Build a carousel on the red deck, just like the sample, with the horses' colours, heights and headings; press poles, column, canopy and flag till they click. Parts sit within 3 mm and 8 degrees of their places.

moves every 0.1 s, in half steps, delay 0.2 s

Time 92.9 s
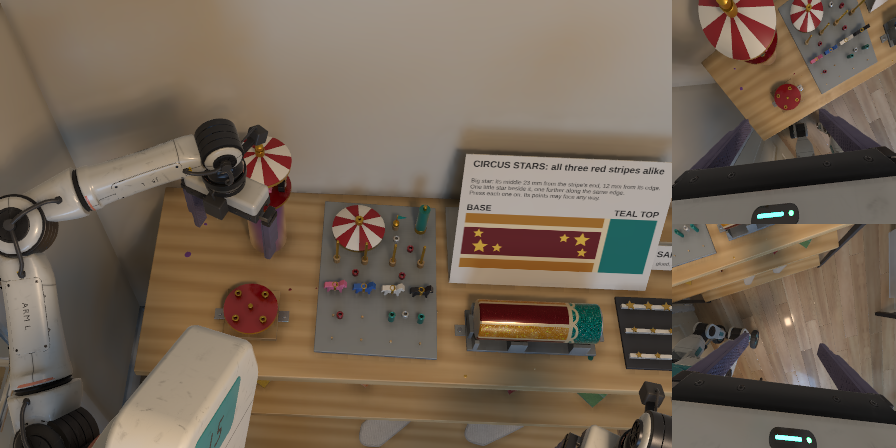C559 R600791313500600500589500455128e574735243 L462793420500600500589500455128e393737392

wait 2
L502498504498500502500
L505494513496500504500e520490498
L506490519494500503500e531482495
L510484525494498503500e539478492
L511476531496498504500e549476491
L515468536498498502500e556476487
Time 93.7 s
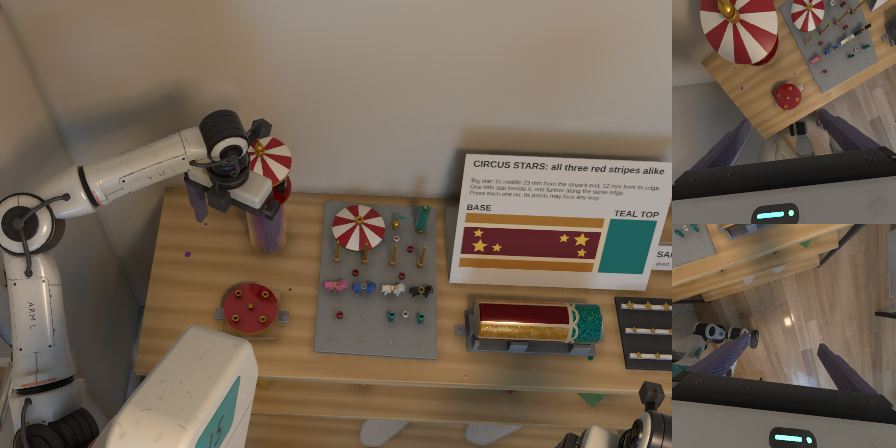C559 R600791313500600500589500455128e574735243 L463791423498600496589500455128e399734391

L516460538e558476484
L517454536502500498500e556476481
L517452532506502497500e550478481
L517452528508502497500e544482480
L516458522508502497500e536486483
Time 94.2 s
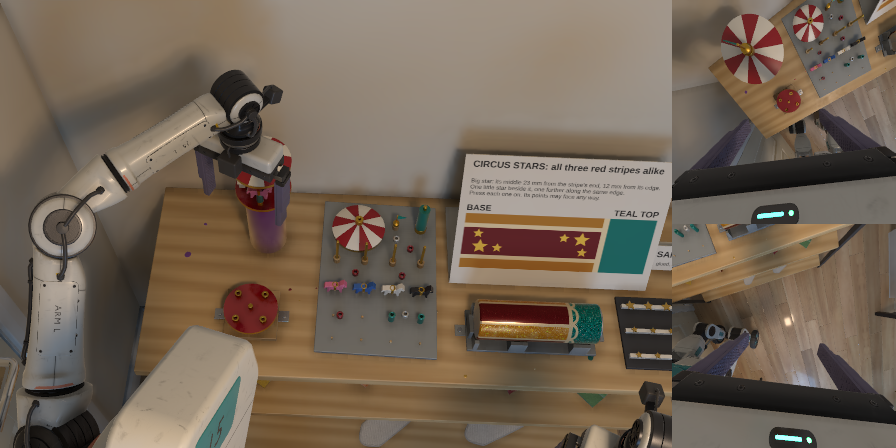C559 R600791313500600500589500455128e574735243 L467781433498600495590500456128e414728387

L511470515506500497500e523490488
L505484507504500498500
hold
L500500500
hold
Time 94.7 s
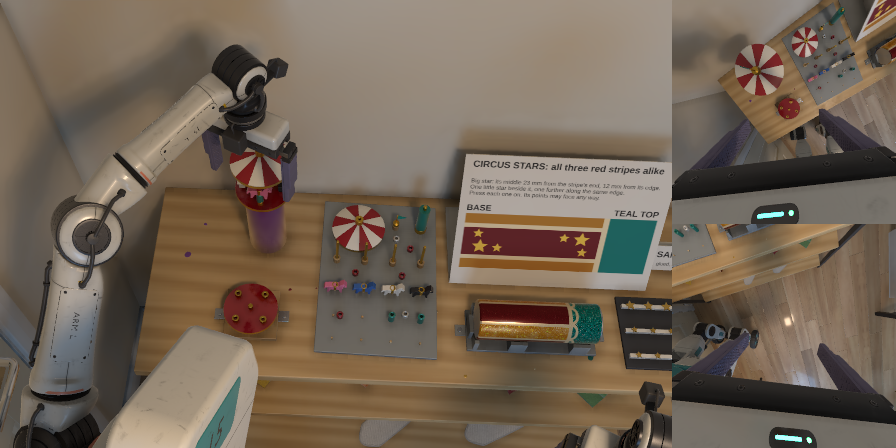C559 R600791313500600500589500455128e574735243 L470773437500600500589500455128e420726384

hold
B501500502
B506500512
B513500527
L498502504 B520501542
R499500506 B526501554
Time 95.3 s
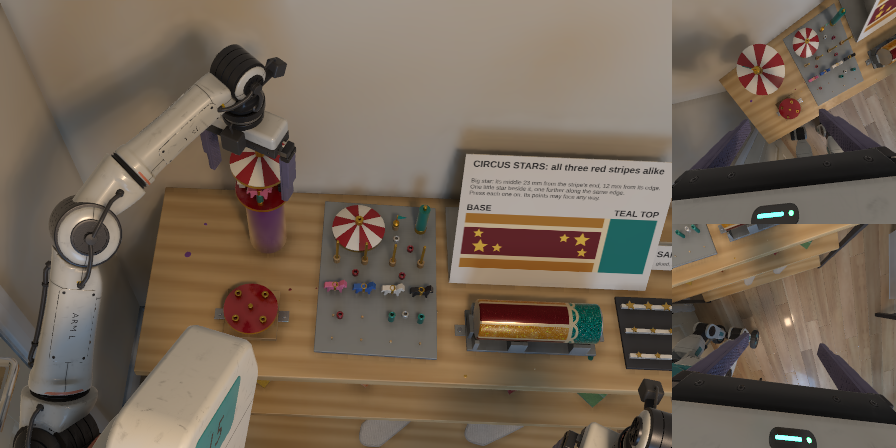C559 R600791317500600500590500457128e577735250 L467773438500600501590500457128e417725385

B531502563
R500500504 L498502502 B533502568
L498502502 B533502570
B532502567
B529502560
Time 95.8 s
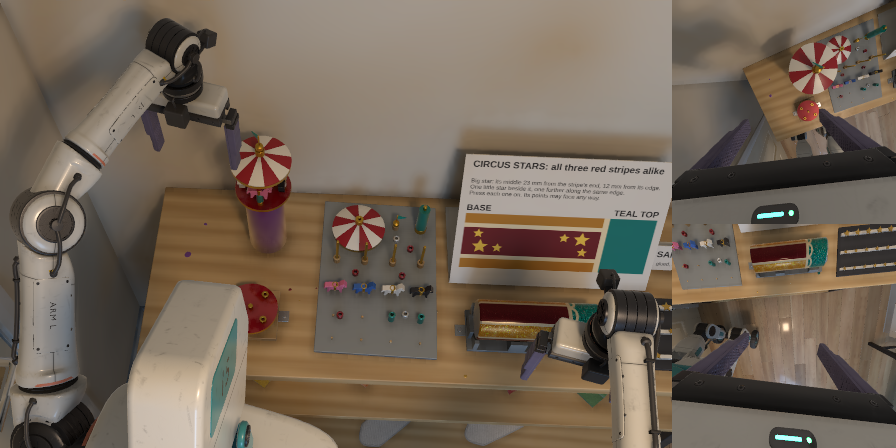C559 R595791364500600500598500478128e588734296 L438773452500600500598500478128e400725389

B524501550
R500500498 B518501538
L502498498 B510501523
R502500496 L502498498
R503500494 L504498496
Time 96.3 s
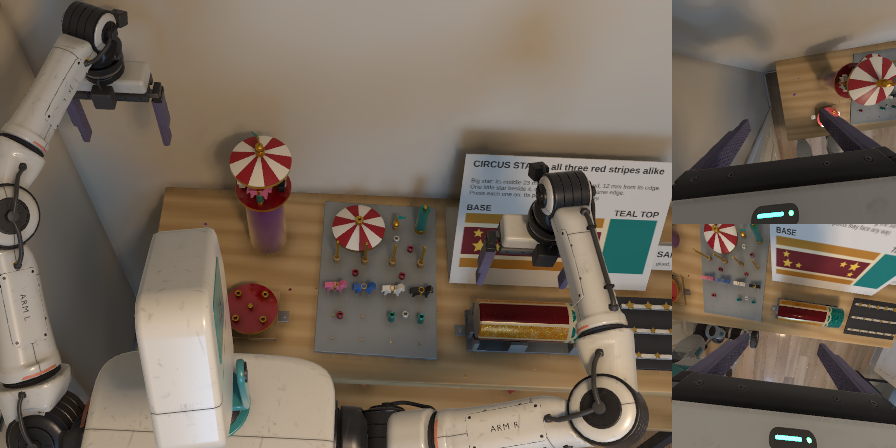C559 R582791403500600499600500497128e589734329 L411773458500600500600500497128e388726389

hold
hold
hold
hold
hold
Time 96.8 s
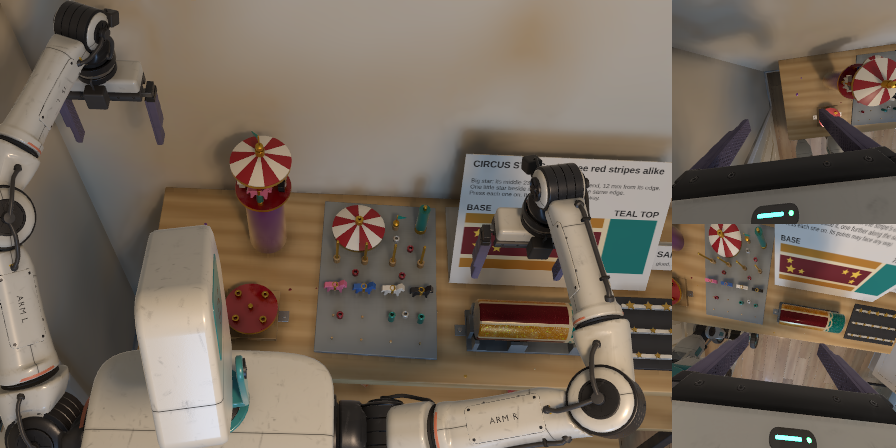C559 R582791403500600500600500498128e589735328 L411773458500600500600500498128e389725389

hold
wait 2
R498500504502498500500
R495500512506496503500
R492500519512494503500e503504492
R493502525516492504500e501502490
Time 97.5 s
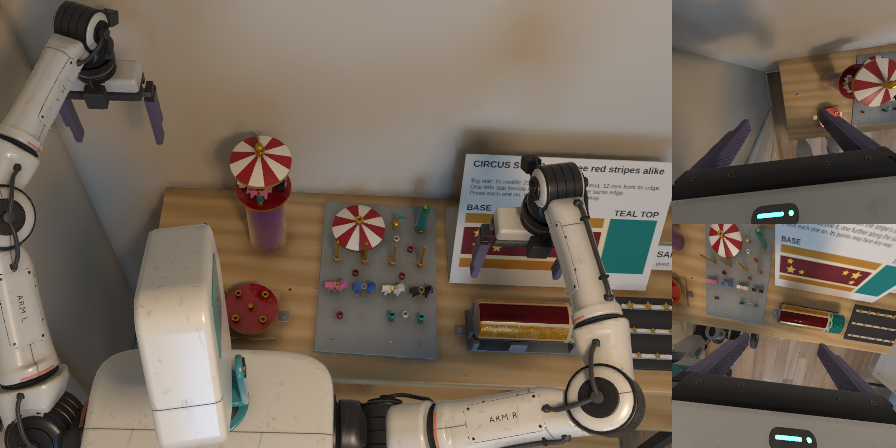C559 R582791403500600501600500499128e589735329 L411773458500600500600500498128e389726389

R495506528518492502500e503506488
R501512532520492500500e507512489
R509524535520494496500e509516487
R517534536521494494500e512522485
R518542538523492492500e512526485
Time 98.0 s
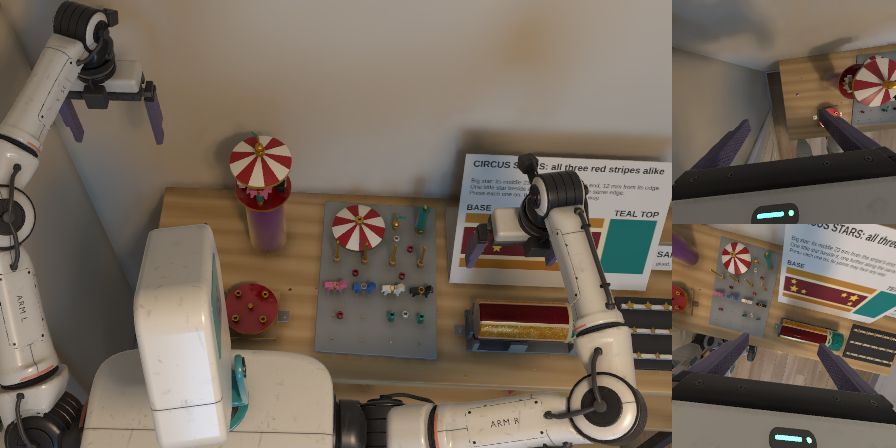C559 R581794411498599516600501506128e590738325 L411773458500600500600500498128e389725389

R514546542525490492500e512528483
R506546545527488493500e514532483
R495546548531484493500e514534485
R479544552533478493500
R463540553535474493500
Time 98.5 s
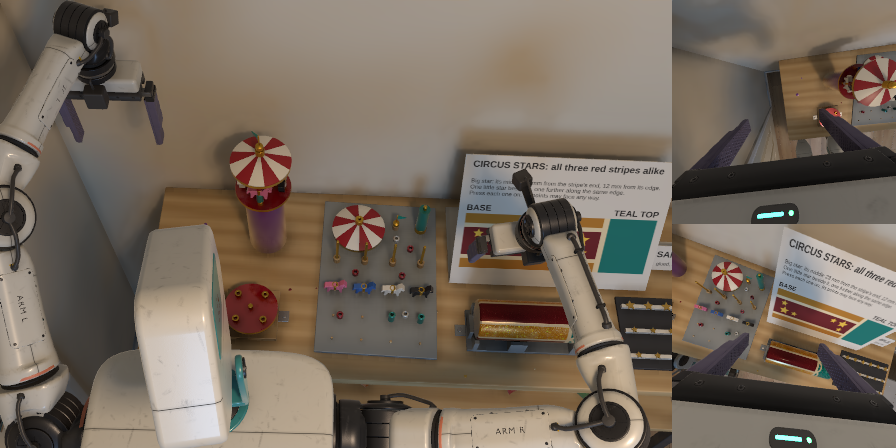C559 R584806422502592538599492515128e594746321 L411773458500600500600500498128e389726389

R451542545533474493500e513540491
R446550535529474493500e515546495
R444540539531468487500e512544505
R444500563543456474500e511542513
R436456582556442459500e510546521
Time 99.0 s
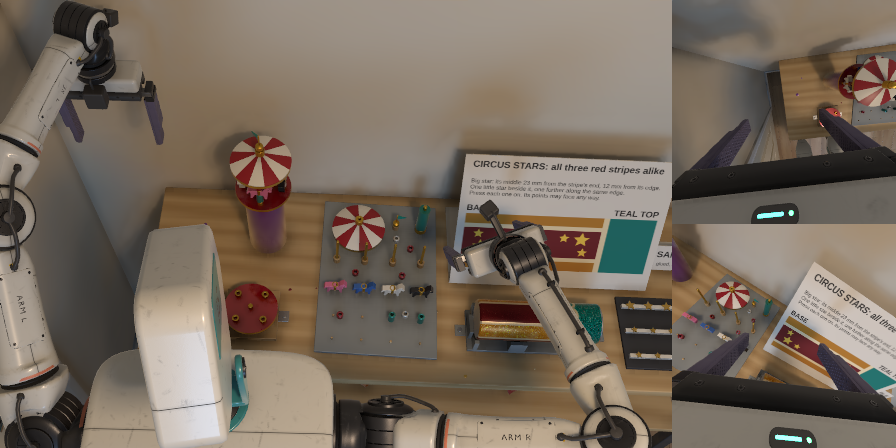C559 R573818434495577563591478534128e598757321 L411773458500600500600500498128e389726389

R421422587567432448500e510552525
R404406573574430443500e507552527
R386398553578430439500e505548531
R367398527583432436500
R355402502587434434500
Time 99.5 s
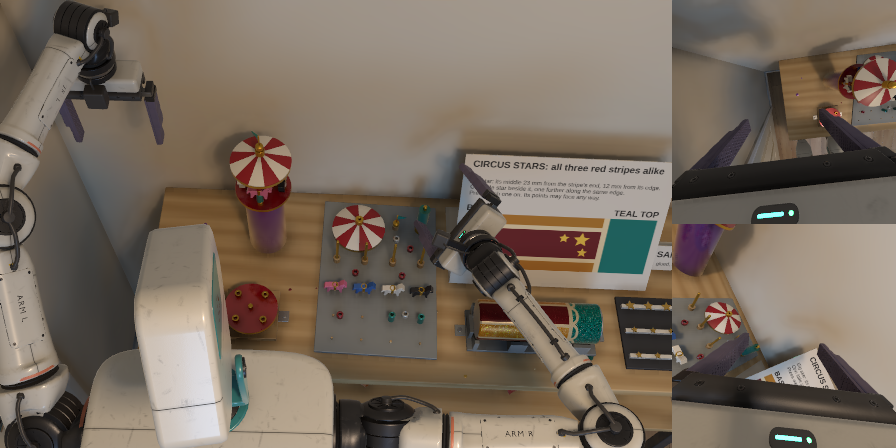C559 R551802454474537589542421545128e600771328 L411773458500600500600500498128e389726389

R344412473591436435500
R340424446595436435500
R341442420597438437500e491532551
R347466397598440441500e489526551
R357490379600440445500
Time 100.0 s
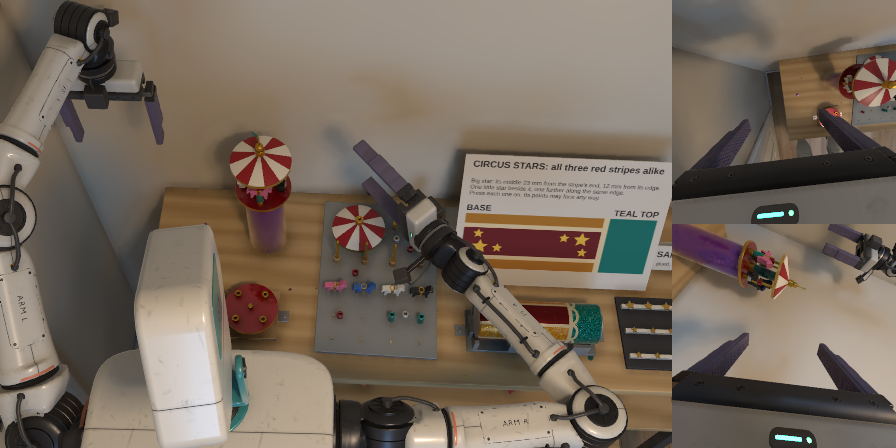C559 R509779448430496571474409469128e599782340 L411773458500600500600500498128e389726389

R374514369602440448500
R395538365601438452500e480520556
R415558367599438455500e478510558
R438572371594436459500e478504556
R462582380588434460500e476498556
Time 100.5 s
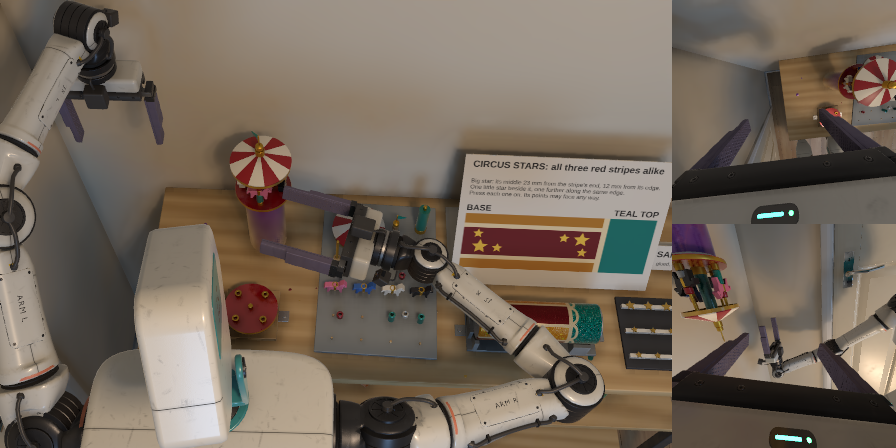C559 R474781414401498514487492401128e594788355 L411773458500600500600500498128e389725389

R488590396585432458500e474486558
R514596421579434455500e474472556
R535598449573438453500e475466552
R551592475567442452500e473466548
R562582498561446454500e476464542
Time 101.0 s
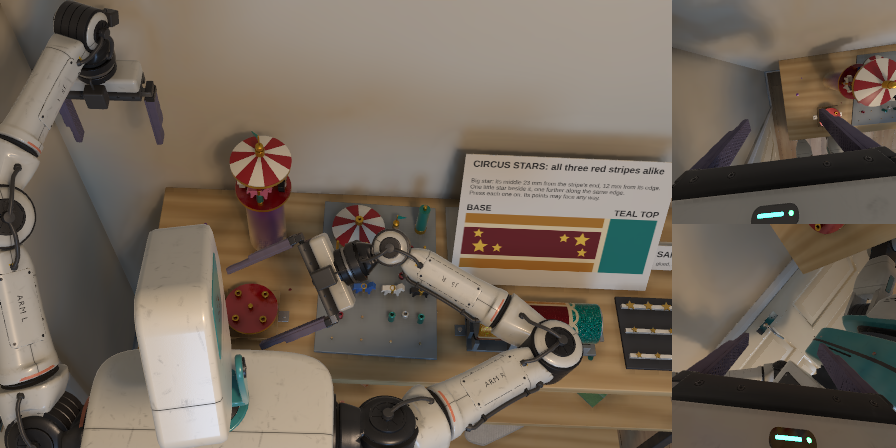C559 R469805386416545469553556437128e588784369 L411773458500600500600500498128e389726389

R571570517555450453500e476462538
R573554533549456455500e474462536
R570538543542462458500e475462530
R568526545538468460500e482468522
R562514544532474463500e480468520
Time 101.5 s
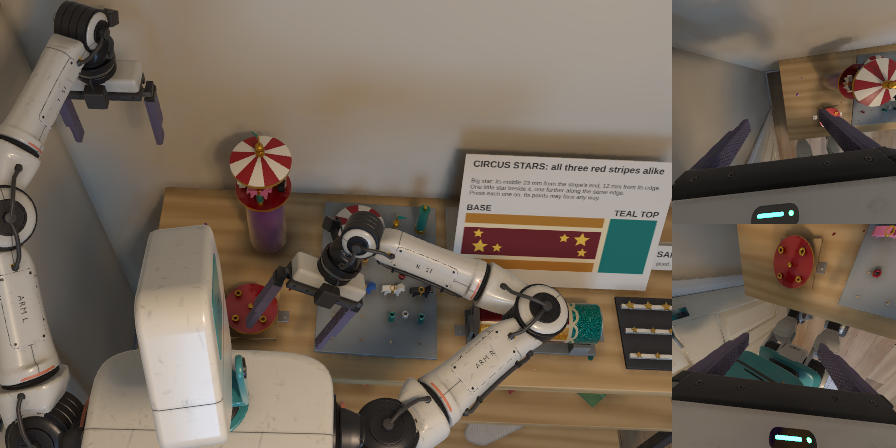C559 R487824389461588475591541501128e582774378 L411773458500600500600500498128e389726389

R554504543527478469500e485470515
R544498539523482474500e487474511
R537494532518488478500
R528494523514492483500
R517496516509494489500
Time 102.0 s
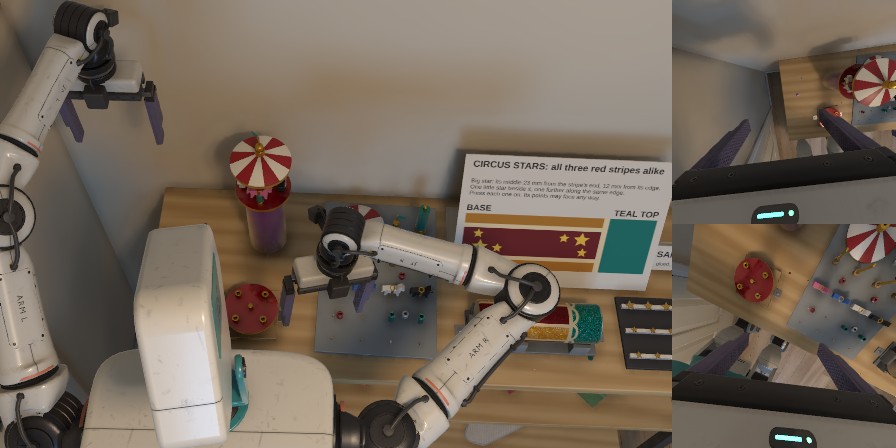C559 R502827401493600495595509528128e578767382 L411773458500600500600500498128e389725389

R507498507
R502500502
R500500500500500500500
R500500500
hold
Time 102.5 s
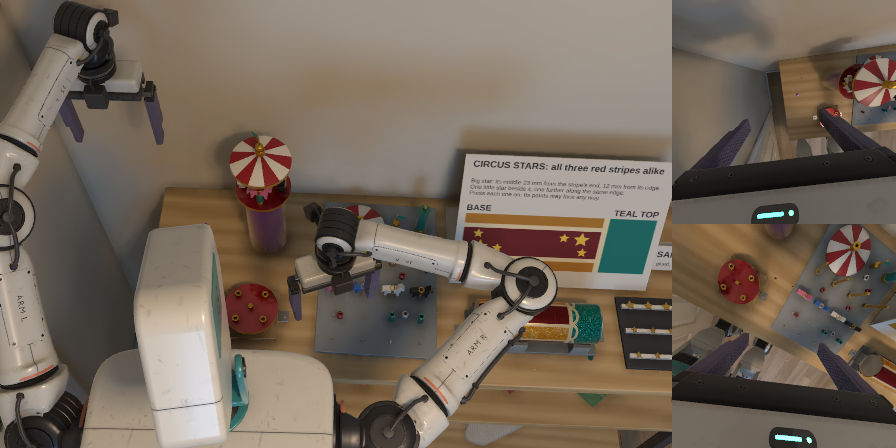C559 R505826404500600500595500532128e577766382 L411773458500600500600500498128e388725389

R500502504
R501504510
R503508528500500500460
R504516559500500500460
R504524587500500500460
R506530603500500500460
R507532609502500500460e467512529
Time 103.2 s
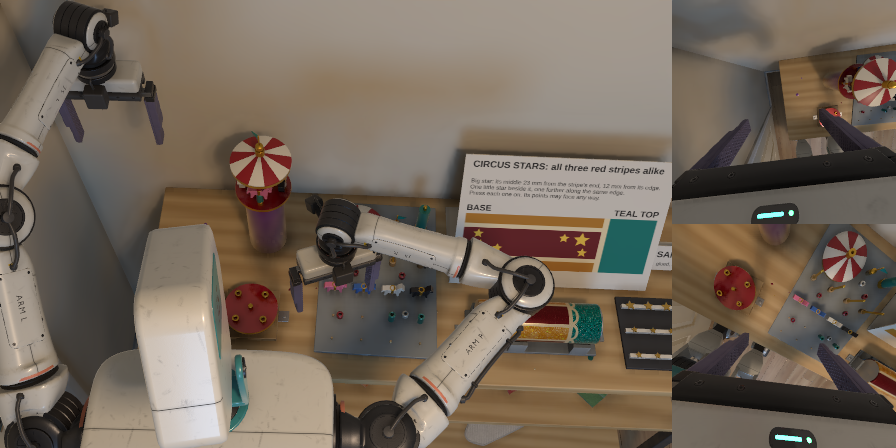C559 R506829413500600500595500532111e575768385 L411773458500600500600500498128e388725389

R507532611502500500460e459506532
R506532605502500498461
R505532591
R505530567
R502528536
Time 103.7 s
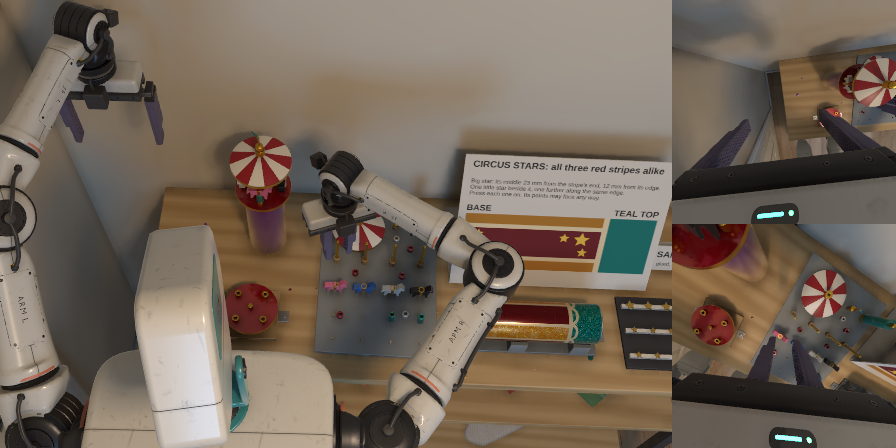C559 R508837441500600499595500532022e564771394 L411773458500600500600500498128e389726389

R501522514
R500514504
hold
hold
R500500500
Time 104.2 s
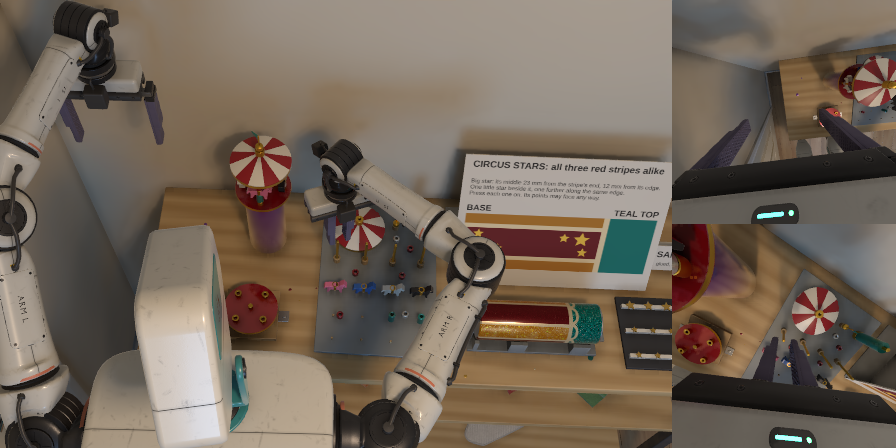C559 R509843448501600500595500532022e561774395 L411773458500600500600500498128e389726389

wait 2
R500502500
R500506500
R500520500
R498532500
R498538502
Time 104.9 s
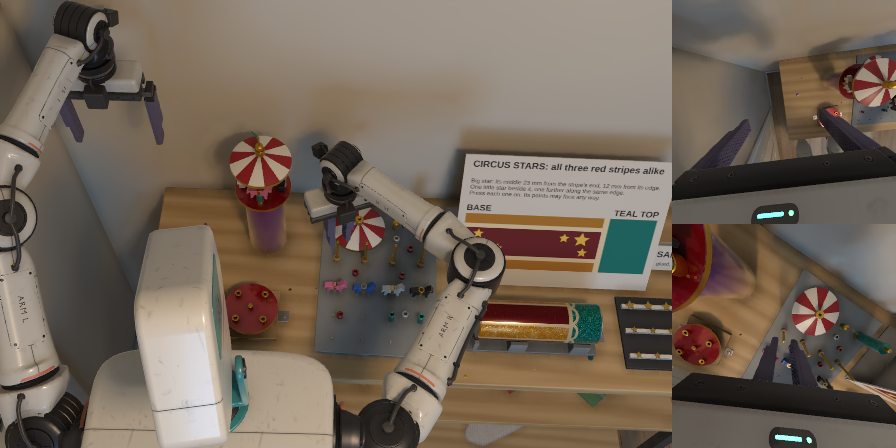C559 R509845448500600500595500532022e561775395 L411773458500600500600500498128e389726389

R500536502
R500526500
R500514500
R500506500
R500502500
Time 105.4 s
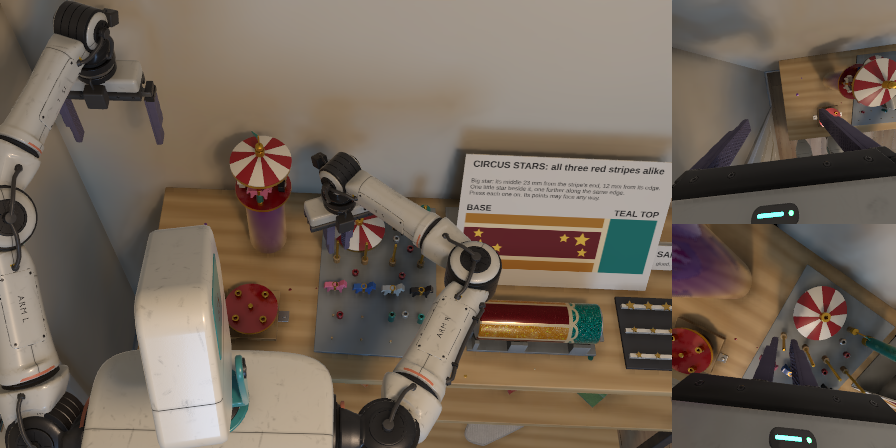C559 R508853448501600500595500532022e561778396 L411773458500600500600500498128e389726389

hold
R500500500500500502478
hold
hold
hold
hold
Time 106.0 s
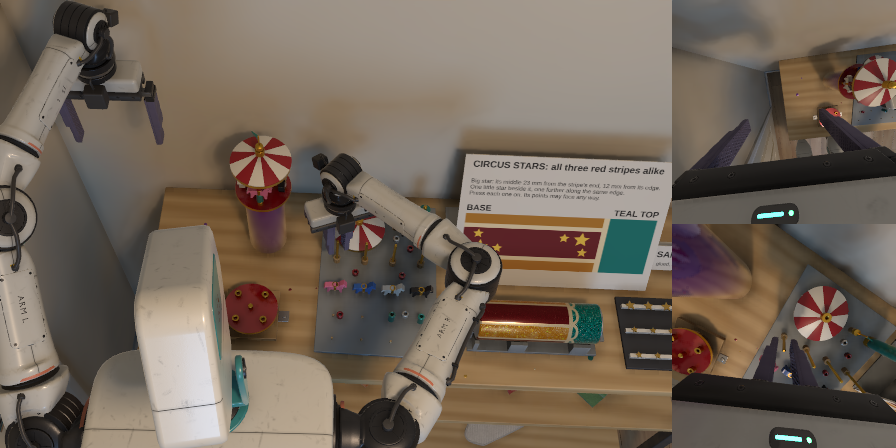C559 R508853448500600500595500532018e561779395 L411773458500600500600500498128e389726389

hold
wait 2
R500492500
R500480500
R500460500
R496446496500502500500
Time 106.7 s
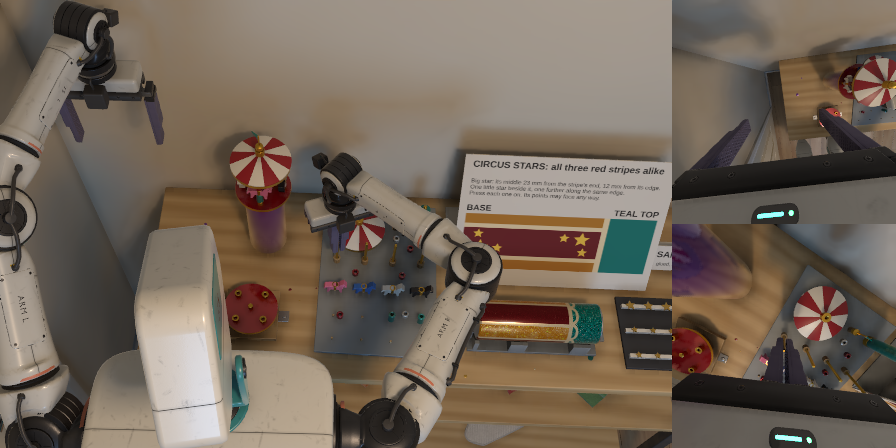C559 R508851449500600500595500532004e561778395 L411773458500600500600500498128e389726389

R484450482500512500500
R467464469500526498500
R444482454498542500500
R427494443498552500500
R418500440498558500500
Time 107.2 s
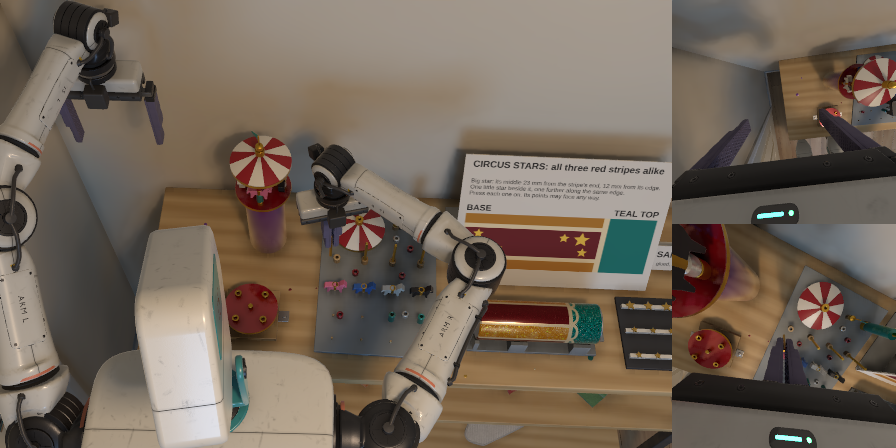C559 R501841442500600500599500514004e560773396 L411773458500600500600500498128e389726389

R411500445500562502500
R406500453500562502500
R404500458500562502500
R403500464500562502500
R404500473500558500500e424492519
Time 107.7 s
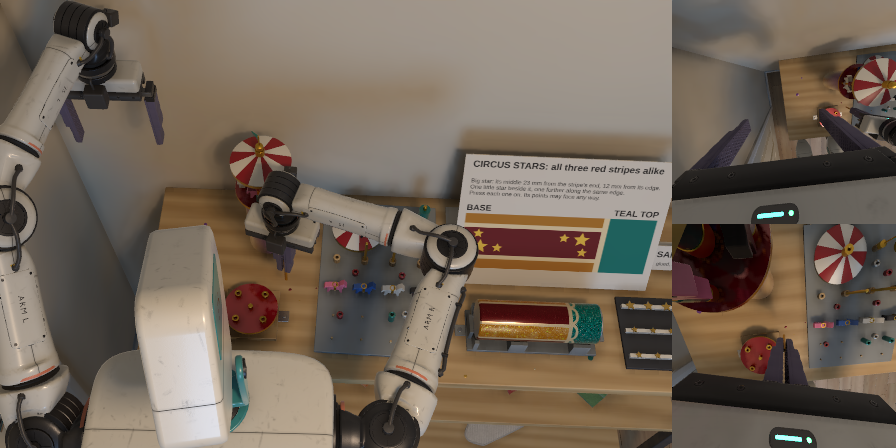C559 R477841428500600500591500458004e547773402 L411773458500600500600500498128e389726389

R419500482500548500500
R441500490500534502500
R468500495500520502500
R488500499
hold
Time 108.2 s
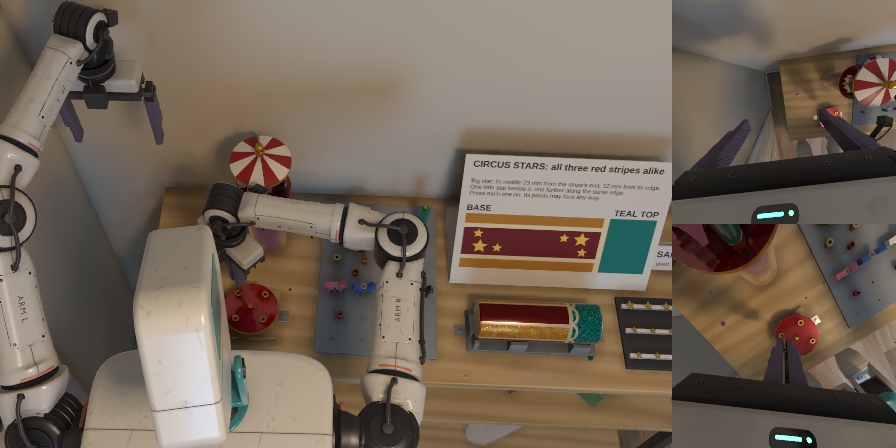C559 R458841424501600500568499427004e530772405 L411773458500600500600500498128e389726389

hold
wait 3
R500506502
R500512502
R500516500
R500516500
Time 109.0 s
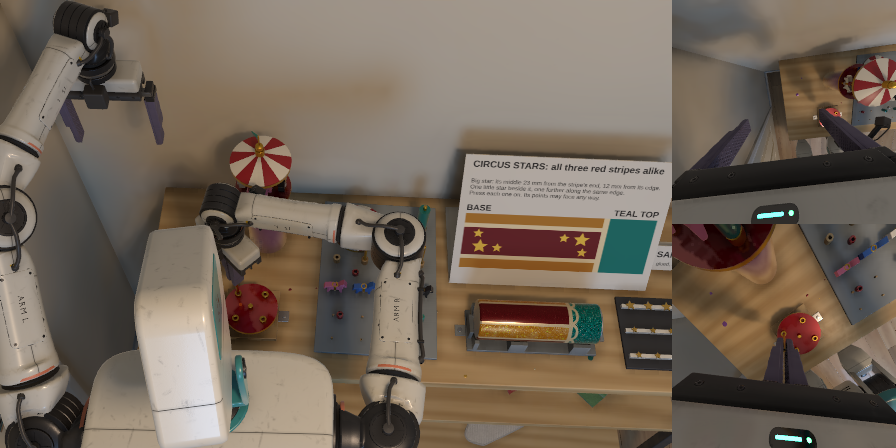C559 R458841424500600500568500427004e530772405 L411773458500600500600500498128e389726389

R500516500
R500516500
R502516498
R502516498
R502522496
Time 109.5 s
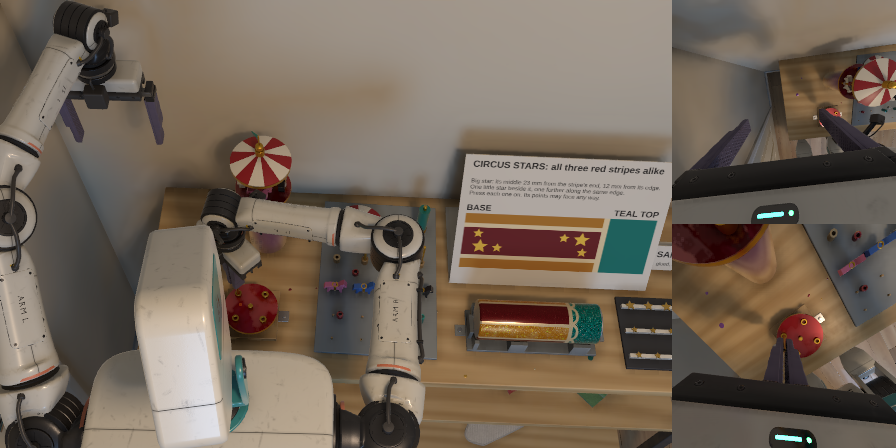C559 R458845424500600500568500427004e530774405 L411773458500600500600500498128e389726389

R504526496
hold
R504518498
R502502498
R500490500
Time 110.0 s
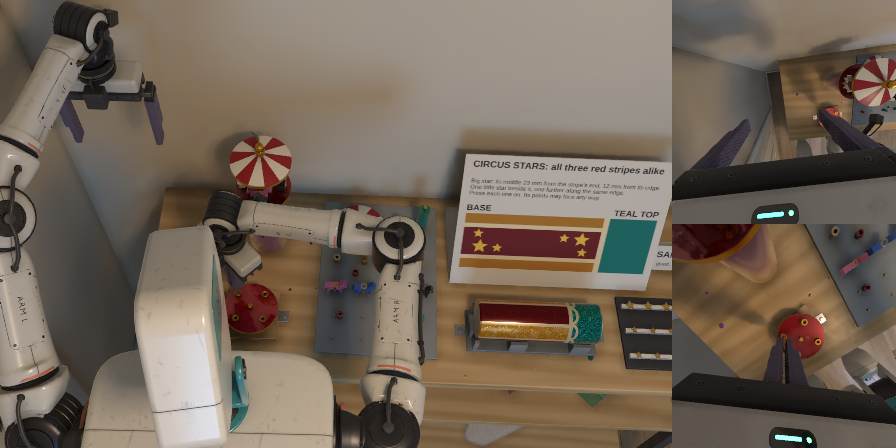C559 R458846424499600501568501427005e531775405 L411773458500600500600500498128e389726389

R500486502500500500500
hold
R500496500
hold
hold
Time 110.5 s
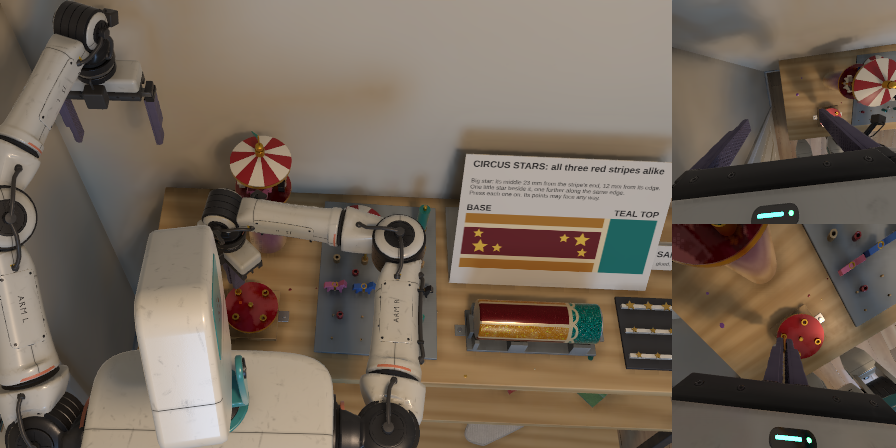C559 R458845424500600500568500427005e531774405 L411773458500600500600500498128e389726389

hold
R500504500
R500510500500500500511
hold
hold
hold
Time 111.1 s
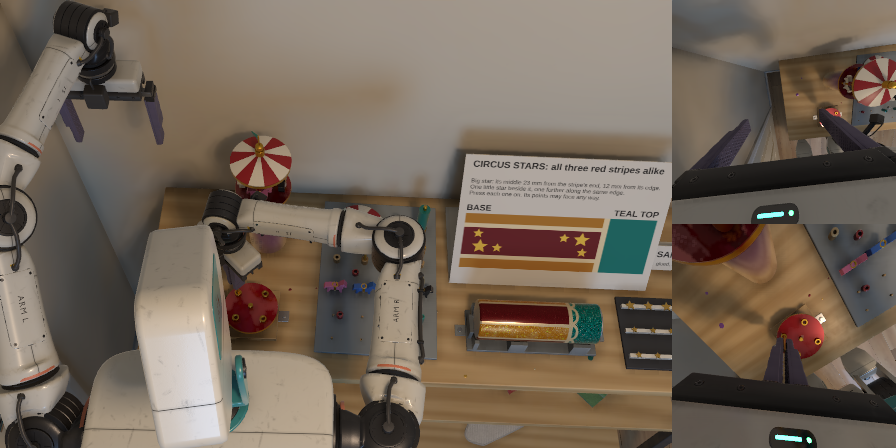C559 R458846424500600500568500427013e531774405 L411773458500600500600500498128e389726389

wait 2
R500492500
R500482500
R500464500
R500454500
R502462500
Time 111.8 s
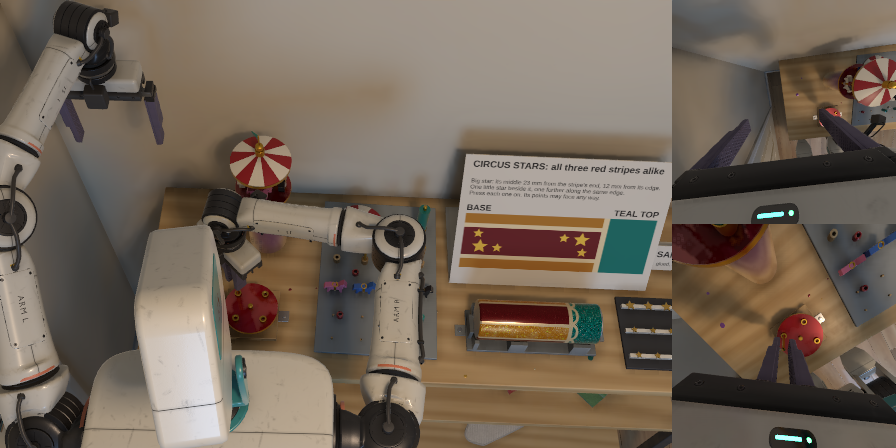C559 R458843424500600500568501427016e531772405 L411773458500600500600500498128e389726389

R504478500
R522492500498494500500
R544500504500486500506
R569506509500478500500
R589508515500472500500
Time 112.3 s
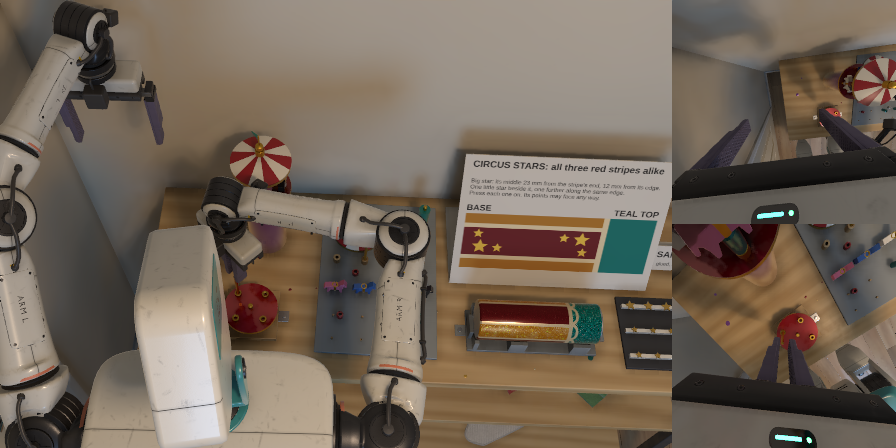C559 R461836424500600500570500429016e535770405 L411773458500600500600500498128e389726389

R599510520500470498500
R600510522500468498500
R598510526498468498500
R595510531498470500500
R595510537500468500500
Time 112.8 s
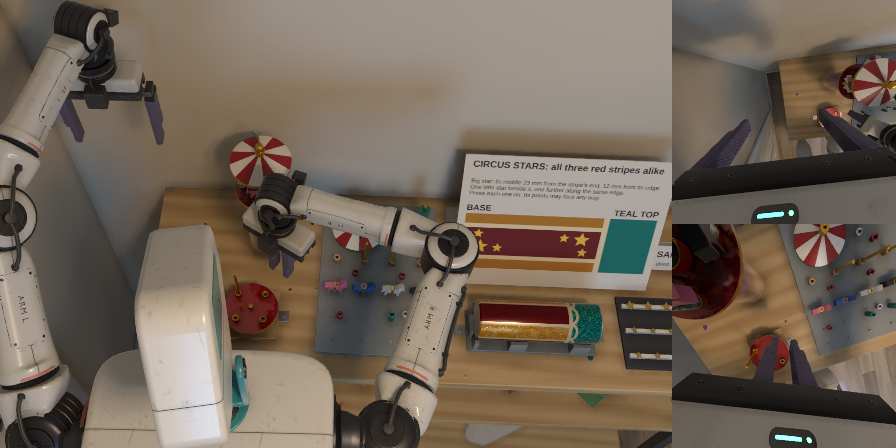C559 R486838429500600501587501451022e557772398 L411773458500600500600500498128e389726389

R594508541500468498500e549500471
R592508545500468498500e537496475
R588510549500468498500
R578510548500472498500
R562508540500478500500
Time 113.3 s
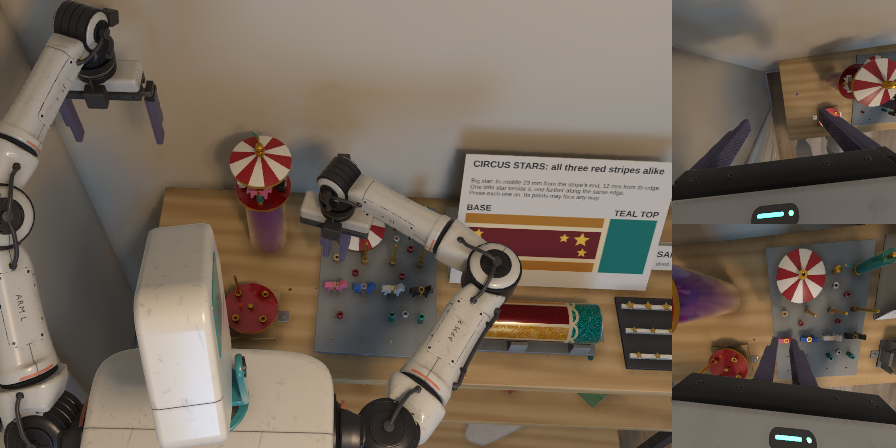C559 R511841440499600500598500479022e569773390 L411773458500600500600500498128e389726389

R540510526500486500500
R519508514502492498500
R505504507
R502502502
R500502500
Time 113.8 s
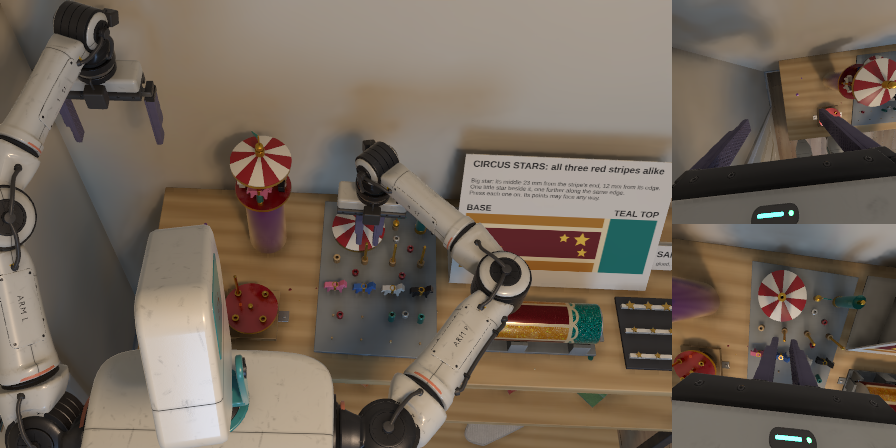C559 R523843447500600500600500494022e571774389 L411773458500600500600500498128e389726389

hold
hold
R500502500
R500506500
R500518500
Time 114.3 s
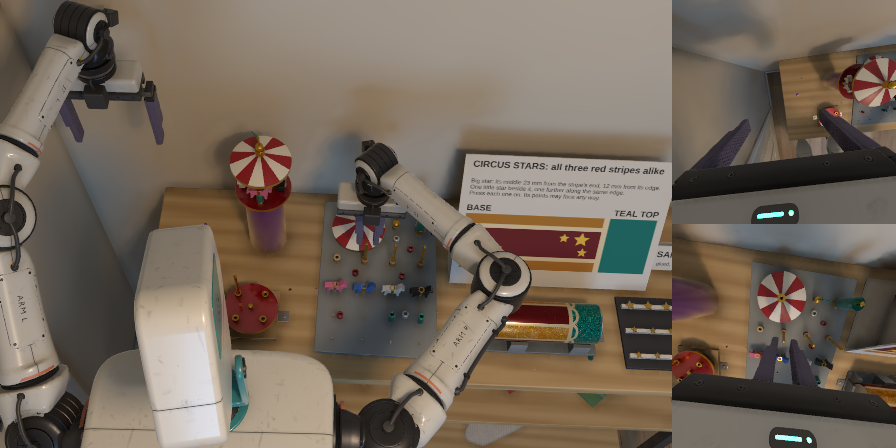C559 R523844448500600500600500494022e571774389 L411773458500600500600500498128e389726389

R500530500
R498538498
R498538500
R500526500
R500514500
